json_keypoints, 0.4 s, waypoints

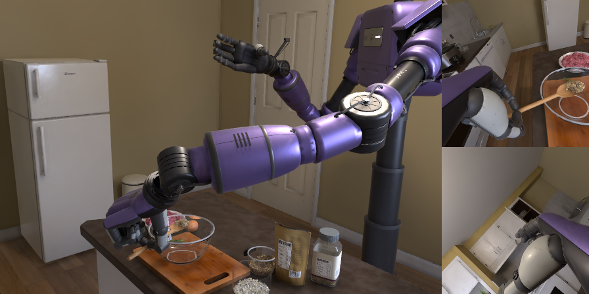R 650 -33 689, 10 98 15, 96 -13 24, 168, tips 26 -19 216, 37 182 218, 7 183 219, -22 184 213, -49 181 180. L 870 710 144, -6 -25 -97, -94 34 -3, 0, tips 29 -66 196, 32 -94 198, 11 -78 115, -17 -74 103, -36 -67 95. Camera 583 1731 702, 8 -97 -25, -100 -9 2
{"right": {"points": [639.0, -151.5, 670.7, 559.9, -21.2, 666.7, 740.9, -45.6, 711.3], "thumb": [26.2, -18.5, 216.2], "index": [36.9, 182.3, 218.3], "middle": [7.0, 183.1, 219.3], "ring": [-21.9, 183.8, 212.8], "little": [-49.1, 180.7, 180.0]}, "left": {"points": [876.7, 740.4, 260.3, 860.3, 713.2, 144.1, 879.1, 706.4, 144.8], "thumb": [29.1, -66.0, 195.8], "index": [31.7, -94.2, 197.9], "middle": [11.4, -77.8, 114.9], "ring": [-17.4, -73.6, 102.7], "little": [-36.1, -66.6, 94.6]}}

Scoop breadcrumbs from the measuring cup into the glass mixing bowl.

{"right": {"points": [638.7, -152.4, 670.8, 559.7, -22.1, 666.7, 740.7, -46.6, 711.4], "thumb": [26.1, -18.5, 216.2]}, "left": {"points": [864.1, 709.5, 295.9, 860.7, 712.0, 175.6, 879.7, 705.0, 176.6], "thumb": [31.3, -80.9, 188.9], "index": [34.2, -81.2, 190.9], "middle": [11.3, -77.9, 114.8], "ring": [-17.8, -73.9, 101.8], "little": [-34.9, -66.9, 94.6]}}
